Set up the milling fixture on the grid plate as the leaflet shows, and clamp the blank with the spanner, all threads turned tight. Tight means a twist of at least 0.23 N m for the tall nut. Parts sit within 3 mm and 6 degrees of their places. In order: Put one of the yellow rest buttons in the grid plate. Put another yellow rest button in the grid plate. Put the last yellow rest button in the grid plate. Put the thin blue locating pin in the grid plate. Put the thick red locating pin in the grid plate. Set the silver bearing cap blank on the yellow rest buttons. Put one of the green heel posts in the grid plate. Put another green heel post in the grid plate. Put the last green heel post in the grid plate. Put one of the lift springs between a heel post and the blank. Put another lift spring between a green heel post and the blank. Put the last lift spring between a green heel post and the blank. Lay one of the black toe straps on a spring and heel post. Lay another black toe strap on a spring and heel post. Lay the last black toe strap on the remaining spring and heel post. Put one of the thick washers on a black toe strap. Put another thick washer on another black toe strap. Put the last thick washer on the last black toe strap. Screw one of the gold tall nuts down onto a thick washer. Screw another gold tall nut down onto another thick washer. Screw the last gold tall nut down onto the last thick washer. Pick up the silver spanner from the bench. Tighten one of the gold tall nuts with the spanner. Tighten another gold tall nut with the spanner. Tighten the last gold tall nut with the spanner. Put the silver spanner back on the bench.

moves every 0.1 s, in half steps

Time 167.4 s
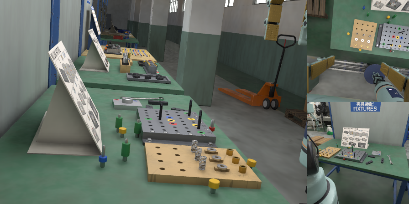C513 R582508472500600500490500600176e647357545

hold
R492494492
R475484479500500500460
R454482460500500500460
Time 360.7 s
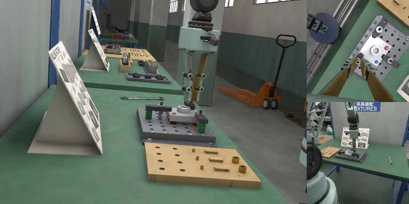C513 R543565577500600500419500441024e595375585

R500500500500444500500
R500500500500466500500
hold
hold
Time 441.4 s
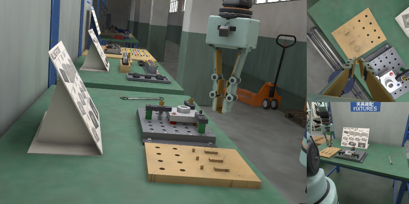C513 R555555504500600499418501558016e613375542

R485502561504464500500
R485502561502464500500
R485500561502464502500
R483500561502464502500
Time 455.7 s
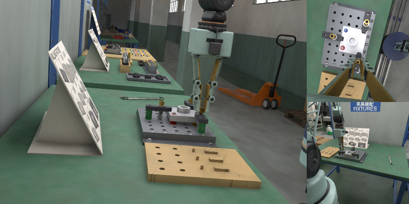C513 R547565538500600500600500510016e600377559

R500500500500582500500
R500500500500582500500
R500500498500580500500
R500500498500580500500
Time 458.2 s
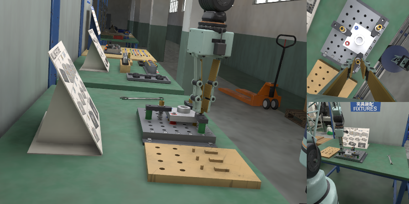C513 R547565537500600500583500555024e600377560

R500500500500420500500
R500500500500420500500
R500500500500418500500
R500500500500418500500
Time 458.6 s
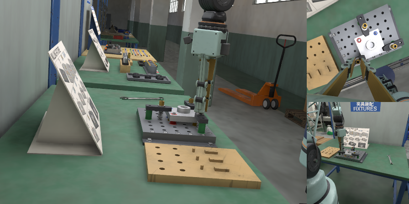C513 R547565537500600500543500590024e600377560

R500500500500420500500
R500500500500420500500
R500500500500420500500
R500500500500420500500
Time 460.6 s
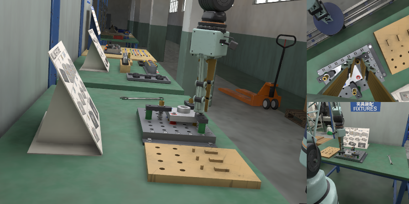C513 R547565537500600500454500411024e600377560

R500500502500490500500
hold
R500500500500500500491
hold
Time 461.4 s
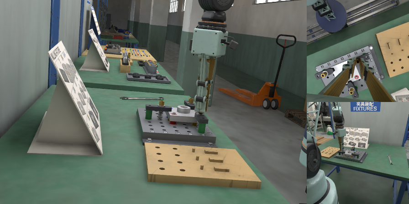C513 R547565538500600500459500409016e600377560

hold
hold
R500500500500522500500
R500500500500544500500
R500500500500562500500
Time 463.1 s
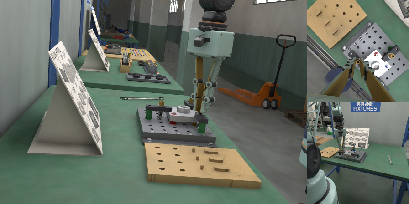C513 R547565537500600500435500576016e600377559

R500500500500580500500
R500500500500580500500
R500500500500582500500
R500500500498582500500
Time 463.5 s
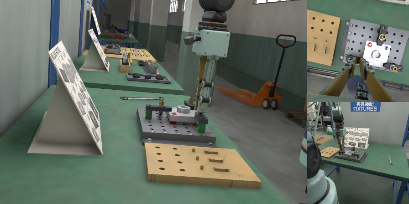C513 R547565538500600500492500600016e600377559

R500500500498582500500
R500500500500580500500
R500500500500580500500
R500500500500582500500
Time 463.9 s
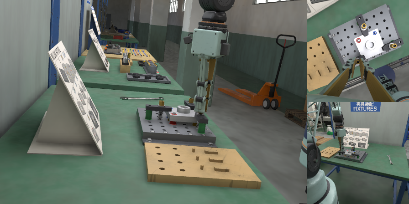C513 R547565538500600500551500586016e600377559

R500500498500582500500
R500500498498580500500
R500500500498580500500
R500500500500580500500
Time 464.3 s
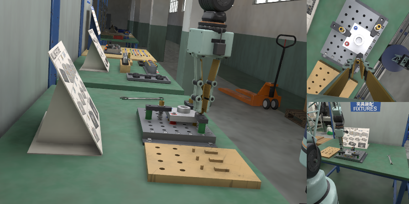C513 R547565538500600500592500540016e600377560

R500500500500580500500
R500500498498582500500
R500500498498582500500
R500500498500580500500
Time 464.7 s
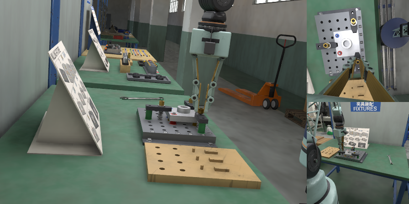C513 R547565538500600500598500478016e600377560

R500500500500580500500
R500500498500580500500
R500500498500568500500
R500500498500554500510
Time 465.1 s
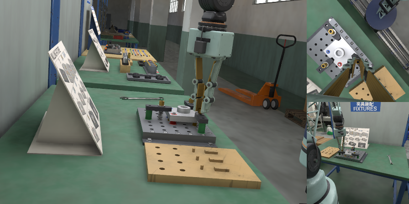C513 R547565538500600501569500428016e600378559

R500500500498532500507
R500500500498512500500
R500500500
hold
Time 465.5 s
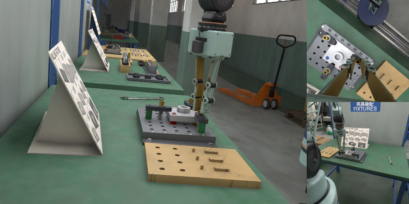C513 R547565537500600500557500418024e600377560

hold
R500500500500478500500
R500500500500456500500
R500500500500438500500
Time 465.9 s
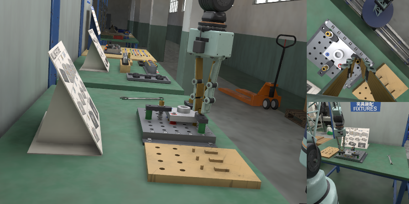C513 R547565537500600500566500425024e600377560

R500500500500424500500
R500500500500418500500
R500500500500420500500
R500500500500420500500
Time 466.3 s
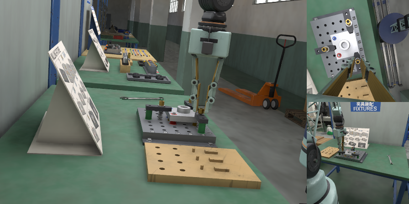C513 R547565537500600500598500481024e600377560

R500500500500418500500
R500500500500418500500
R500500500500420500500
R500500500500420500500
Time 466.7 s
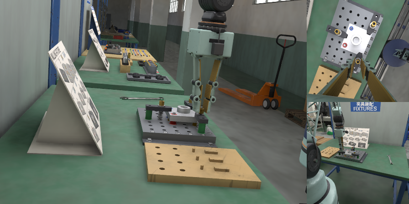C513 R547565537500600500594500534024e600377560

R500500500500418500500
R500500500500418500500
R500500500500420500500
R500500500500420500500
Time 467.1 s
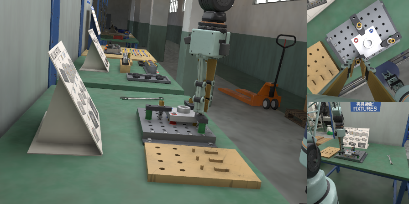C513 R547565537500600500550500587024e600377560

R500500500500420500500
R500500500500420500500
R500500500500418500500
R500500500500418500500
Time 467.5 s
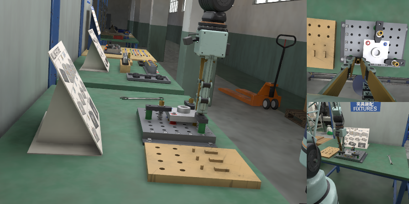C513 R547565537500600500489500599024e600377560

R500500500500420500500
R500500500500420500500
R500500500500420500500
R500500500500420500500
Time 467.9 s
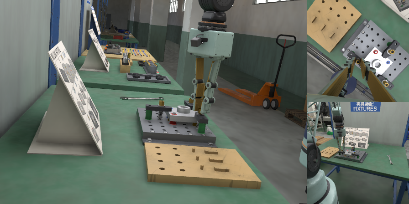C513 R547565537500600500433500575024e600377560

R500500500500420500500
R500500500500418500500
R500500500500418500500
R500500500500418500500
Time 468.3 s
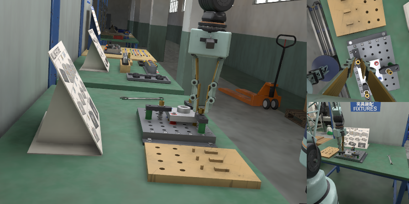C513 R547565537500600500402500522024e600378559

R500500500500420500500
R500500500500420500500
R500500500500420500500
R500500500500420500500
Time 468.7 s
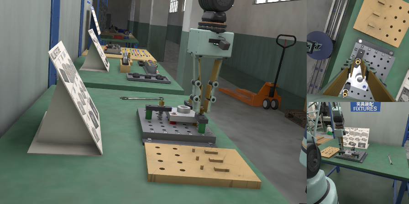C513 R547565537500600500408500461024e600378559

R500500500500420500500
R500500500500420500500
R500500500500430500500
R500500500500444500500
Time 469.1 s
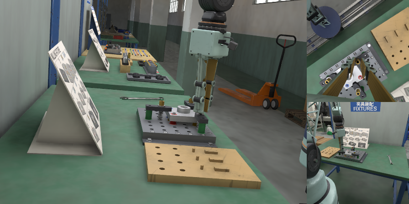C513 R547565537500600500441500419024e600378559

R500500500500468500500
R500500500500488500500
hold
R500500500498502500490
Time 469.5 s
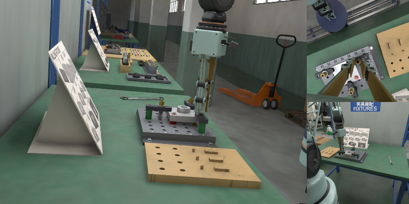C513 R547565537500600500459500409024e600378559

hold
R500500502500500500500
hold
R498500500
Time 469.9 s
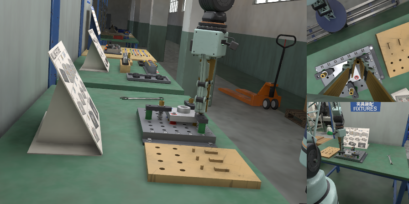C513 R547565537500600500459500409016e600377560

hold
R498500500500500500496
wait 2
R498500500500522500500
R498500500500544500500
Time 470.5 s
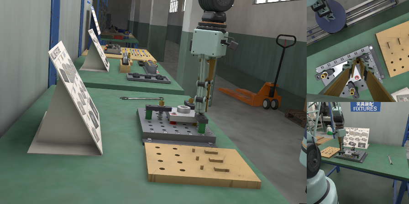C513 R547565537500600500453500412016e599378560

R498500500500562500500
R498500500500576500500
R498500500500582500500
R500500500500582500500
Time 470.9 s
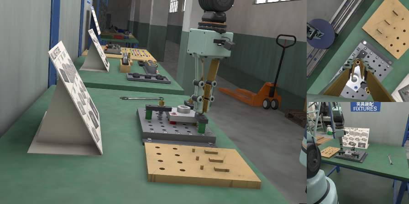C513 R547565537500600500414500448016e599378560

R500500500500582500500
R500500500500582500500
R500500500500582500500
R500500500500582500500
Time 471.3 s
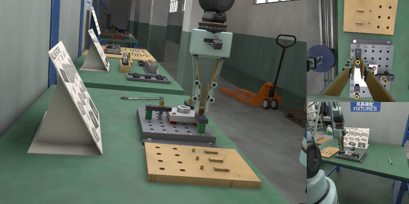C513 R547565537500600500400500501016e600377560

R500500500500580500500
R500500500500580498500
R500500500500580498500
R500500500500582500500
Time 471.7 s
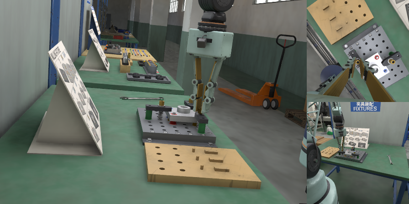C513 R547565537500600500424500565016e599378560

R502500500500582500500
R502500500500582500500
R502500500500580500500
R502500500500580500500
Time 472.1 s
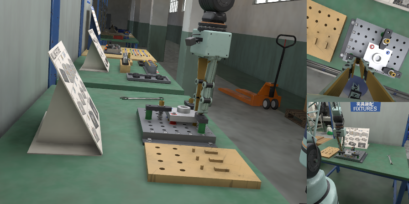C513 R547565537500600500469500595016e600378559

R502500500500582498500
R502500500500582498500
R502500500500580500500
R502500500500580500500
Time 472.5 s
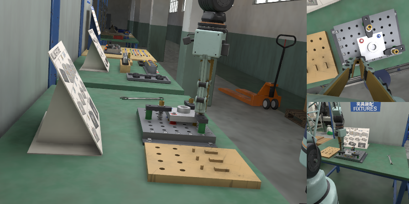C513 R547566538500600500538500593016e599378559

R502500498498580500500
R502500498498580500500
R502500498500580500500
R500500498500582498500
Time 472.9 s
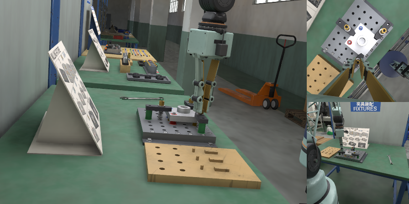C513 R547566538499600501585500553016e600378559

R500500498498582498500
R500500498498580500500
R500500498500580502500
R500500498500580500500
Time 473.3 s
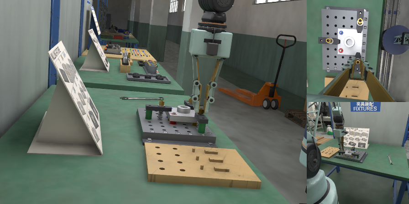C513 R547566538500600501600500494016e599378559

R500500498498580500500
R500500498498580500500
R500500498500580500500
R500500498500570500500
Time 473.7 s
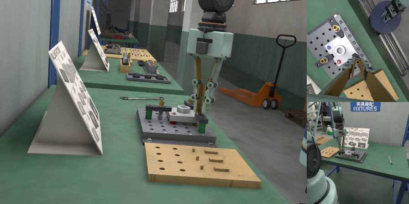C513 R547566538500600500578500437016e599378560

R500500498500556500510
R500500498500532500507
R500500498500510500500
hold
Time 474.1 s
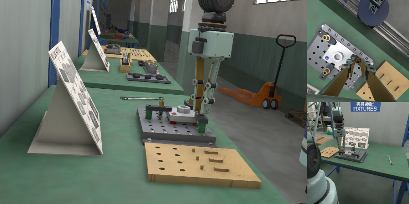C513 R547566537500600500558500418024e599378559

hold
hold
R500500500500480500500
R500500500500456500500
R500500500500438500500
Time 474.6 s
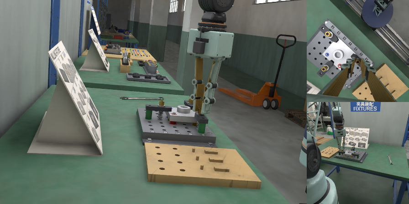C513 R547566537500600500570500429024e599378559

R500500500500424500500
R500500500500420500500
R500500500500418500500
R500500500500418500500
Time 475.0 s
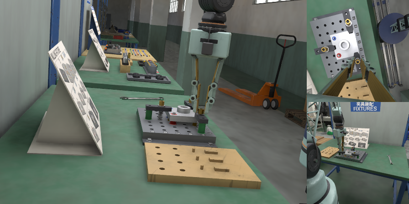C513 R547566537500600500598500481024e599378559

R500500500500420500500
R500500500500420500500
R500500500500420500500
R500500500500418500500
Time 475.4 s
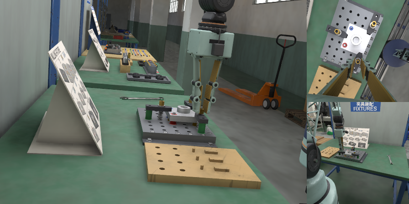C513 R547566537500600500594500534024e599378559

R500500500500418500500
R500500500500420500500
R500500502500420500500
R500500502500420500500
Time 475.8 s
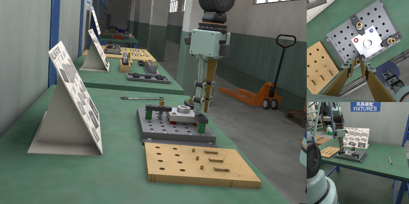C513 R547566537500600500549500587024e599378559

R500500500500420500500
R500500500500418500500
R500500500500418500500
R500500500500420500500
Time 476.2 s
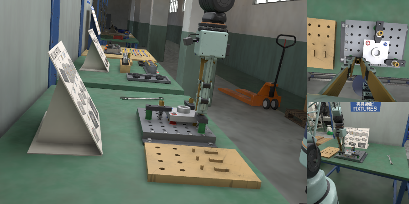C513 R547566537500600500489500599024e599378560

R500500500500420500500
R500500500500420500500
R500500500500420500500
R500500500500418500500
